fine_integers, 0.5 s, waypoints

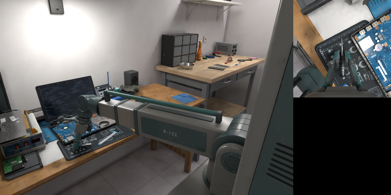R 693 193 23, 17 30 -94, 87 -50 0, 15. Base. Camera -76 458 576, 67 -63 -38, -68 -73 1
69334,19297,2263,-25413,-14690,-4519,1547,0,0,0

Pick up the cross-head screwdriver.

69336,19283,2225,-25406,-14691,-4531,856,0,3,1
